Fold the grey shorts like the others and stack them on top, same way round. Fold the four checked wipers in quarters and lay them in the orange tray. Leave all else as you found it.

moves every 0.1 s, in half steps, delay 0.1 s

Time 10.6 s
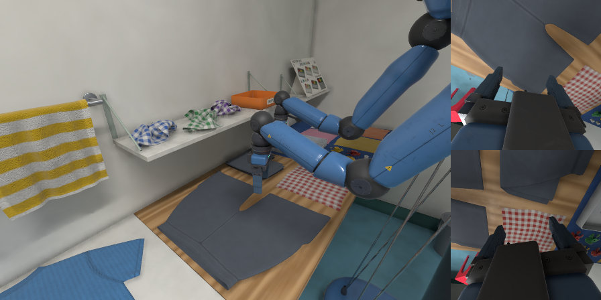C524 R561608499500600500538500592094e619573450 L523608410500600500538500592094e578571356

hold
B502503497
B507510489
B513519479
R495500497 L495502497 B520528470
B525535462
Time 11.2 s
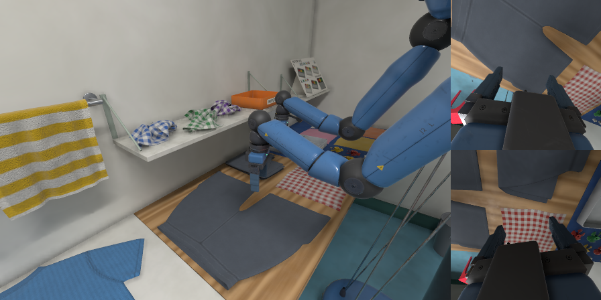C524 R562608500500600500542500591094e618573448 L521607412500600500542500591094e573571355

B530541456
B532544453
B532544452
B531542452
B529539456
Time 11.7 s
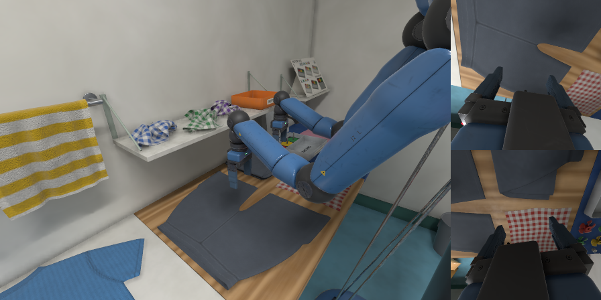C524 R560608498500600500557500582094e608573439 L504608420500600500558500582094e548571355

B525534462
B520527469
B514519478
B507510489
hold
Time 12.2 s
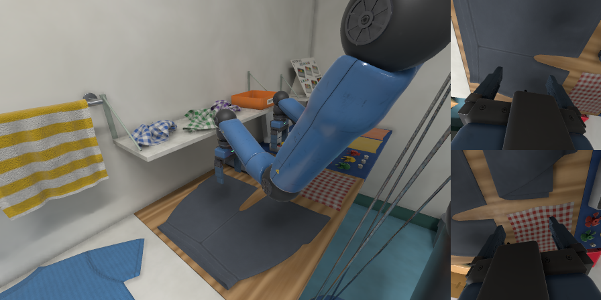C524 R560608499500600500567500574094e599573433 L494608427500600500567500574094e529571358

hold
hold
hold
hold
hold
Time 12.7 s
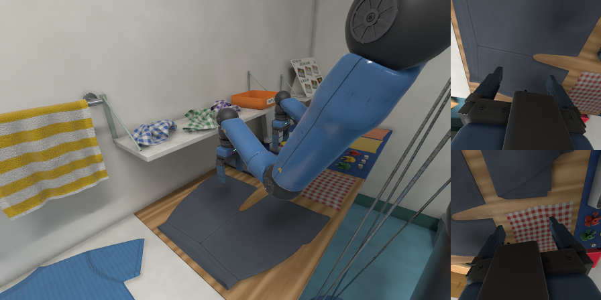C524 R562608499500600500567500574094e599573433 L496608428500600500567500574094e528571358

R498498501502500501500 L495500497502500501500 B500500500
R500498500503500503500 L494496493503500503496
R501496502506500507500 L489494489506500507500
R497494503509500512500 L479494485509500512490
R491492505512500515500 L468494480512500515500
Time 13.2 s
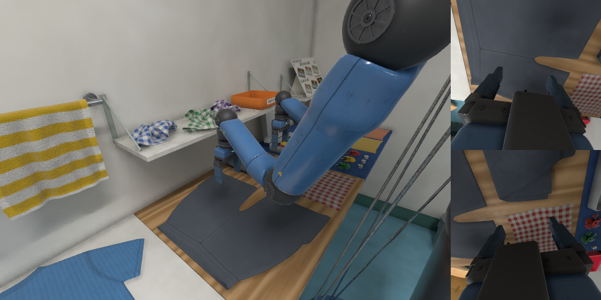C524 R561607499496600504567500574094e600574432 L493607426496600504567500574094e529572356

R487490506517500516500 L462494473515500517488
R487488506519500518500 L457490470517500518500
R489488505518500520500 L454488469520500520494
R491488505518500522500 L456488468520500521500
R491488506520500521500 L456488468518500522494
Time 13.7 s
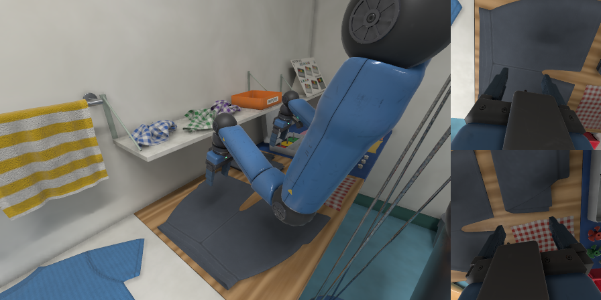C524 R557604501479596519567500574094e605577425 L481605418479596520567499574072e532577344

R489488507520500520500 L457488470518500520500
R487488506518500520500 L457490470518500520494
R487488506518500520500 L454490469518500522500
R489486507518500520500 L456488468518500522494
R491486506518500520500 L459486470518500520500
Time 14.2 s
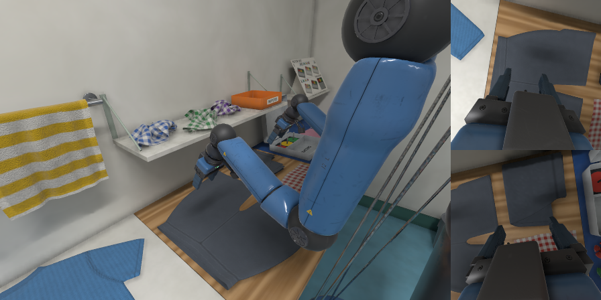C524 R554601503461585536567500574094e610580416 L469601409461585536567500574054e537581331

R491488505518500520500 L461488471517500518497
R493490504515500517500 L468490475514498515500
R495492503511500511500 L476492482511498511500
R494494502508500508500 L482494488506500509500
L490496492503500505500
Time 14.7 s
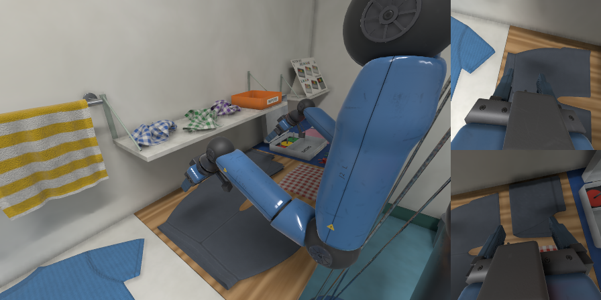C524 R552598504449572546567500574094e614582409 L460599403449572547567500574051e543583322

R500500500502500501500 L497498497503500503500
L500500500
hold
R500498500
hold
hold
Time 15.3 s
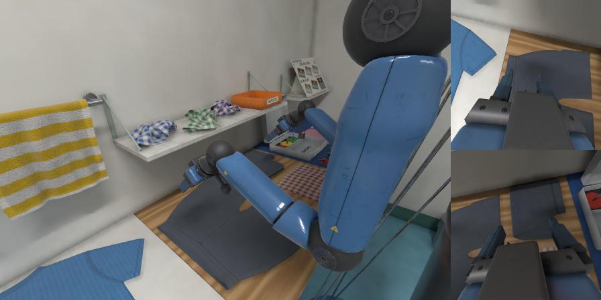C524 R552598504448571548567499574094e615582407 L459598402448571548567500574051e544583321

R500504500 L500502500
R500512500e500512500 L500510500e498512501
R500522500e500524500 L500522500e498524501
R500532500e500534500 L500534500e498534501
R500542500e500538500 L500542500e500538500
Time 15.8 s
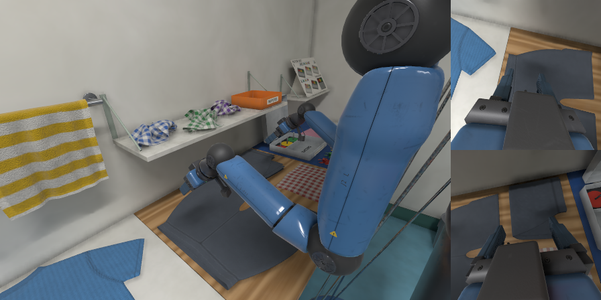C524 R552602504448571548567499574094e615585407 L459602402448571548567500574051e544585321

R500550500e501542498 L500550500e501540498
R500546500e501540498 L500546500e502540499
R500540500e500540500 L499540498e500540500
R500538500e500540500 L499538498e500540500
R500538500e500540500 L502540499e500540500
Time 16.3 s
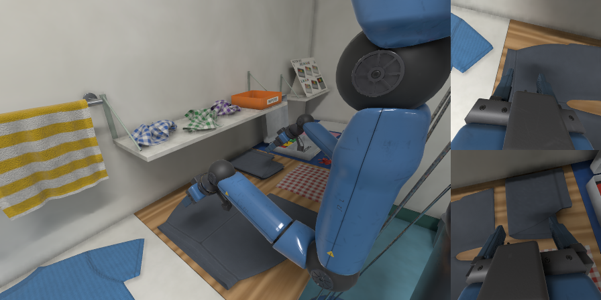C524 R552616504448571548567499574094e615598407 L459616402448571548567500574051e544599320

R500540500e500540500 L502540499e500540500
R500538500e500540500 L500536500e499540502
R500536500e500540500 L500536500e499540502
R500540500e500540500 L500540500e500540500
R502540499e500540500 L500540500e500540500
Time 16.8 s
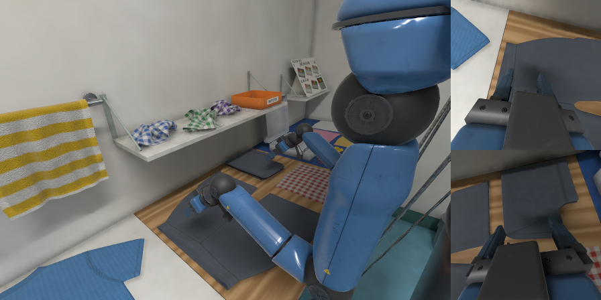C524 R552626504448571548567499574094e615607407 L459626402448571548567500574051e544608320

R501538498e500540500 L500540500e500540500
R500536500e500540500 L500538500e498540501
R500538500e500540500 L500538500e498540501
R500538500e500540500 L500536500e498540501
R500532500e499540502 L500530500e499540502
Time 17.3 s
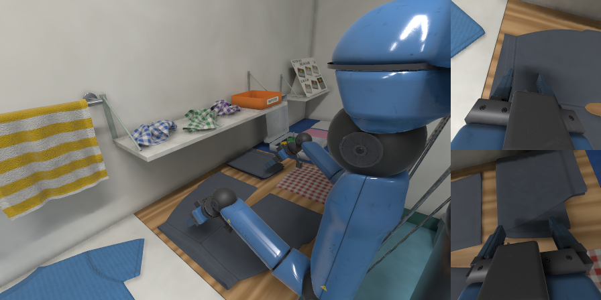C524 R552637504448571548567499574094e615618407 L459637402448571548567500574051e544619321

R500518500e499530504 L500518500e497532503
R500506500 L500506500
hold
hold
hold
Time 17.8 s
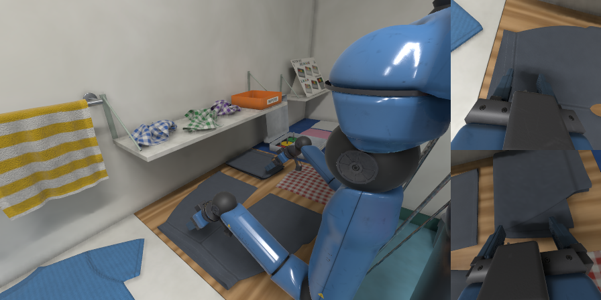C524 R552640504448571548567499574094e615625408 L459640402448571548567500574051e544625321

hold
R493498498 L498500501
R483494498498500501495 L494498500498500499497
R468490496 L486494502497500497500
R455488495498500499489 L480492503497500495500
R439484496497500497500 L472492505494500493500
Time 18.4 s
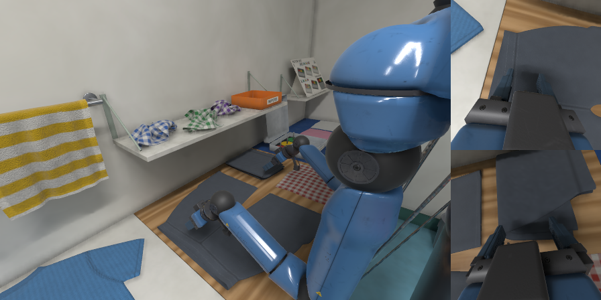C524 R548639503448571547567500574094e614624409 L458640402448572547567500574051e542625323

R424484496497500497493 L467492509494500493500
R416486496497500497500 L463492510494500493500
R415490498497500497493 L461494510492500492500
R413492501497500497500 L462496512492500492500
R414494503498500499492 L462498512492500492497
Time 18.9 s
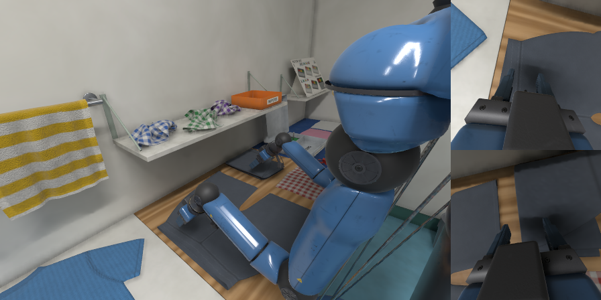C524 R527636502450574545567500574069e603621418 L448638405454578542567500574048e531623331

R415496506498500499500 L462500512492500492500
R413498509497500497494 L462500514494500491500
R414502513497500497500 L463502516494500491500
R417506514495500495495 L463506516492500492497
R417512516495500495500 L463510516492500492500
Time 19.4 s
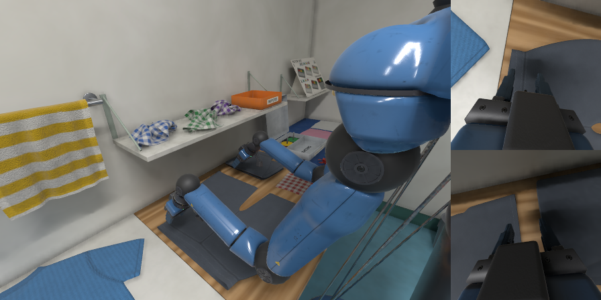C524 R502635504453577543568500574055e587613427 L438638409460584536567500574045e519617340

R420518519497500497494 L463514516494500493500
R423524521497498497500 L465518518494500493500
R429528521495500497497 L469520517494500493500
R441526520497500497500 L475518515495500495500
R455520516497500497500 L479516514497500497497
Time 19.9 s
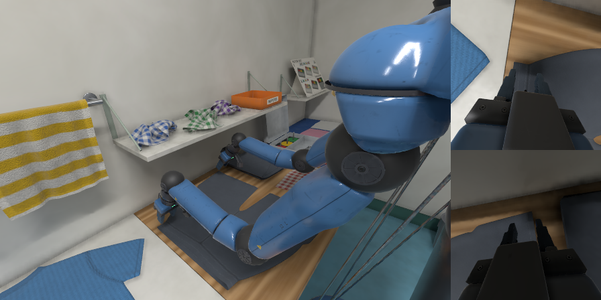C524 R478642510457581539568500574041e566594439 L427643414467590530567500574042e507609349

R470514512 L486510510498500499500
R485508506 L493504504498500499500
R494504502
hold
hold
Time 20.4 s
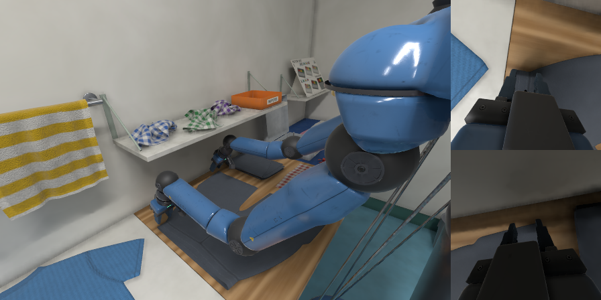C524 R472645512457582538567500574041e561587442 L424646416469591528567500574039e504607351

hold
L500500500
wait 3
R502502499 L500502500
R502506499 L500506500
R502512501 L501512498
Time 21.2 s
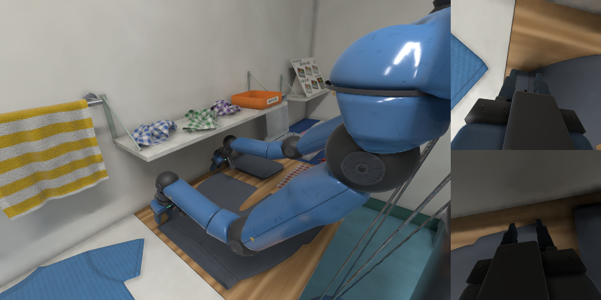C524 R472645512457582538567500574041e561587442 L424646416469591528567500574039e504607351

R504518501 L503518497
R504520499 L501522498
R504520499 L502520499
R502512501 L502514499
R502506499 L502508499
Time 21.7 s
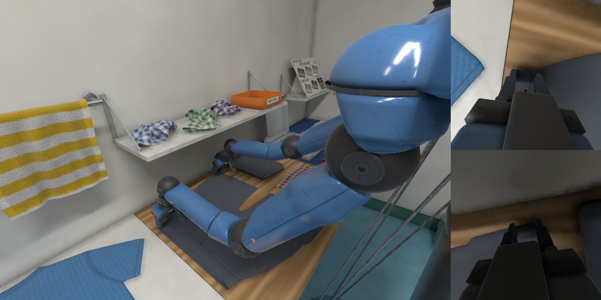C524 R473650512457582538567500574041e561587442 L424651415469591528567500574039e505608350

R500502500
hold
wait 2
R502500499 L500500500
R502502499
R500504500 L500502500
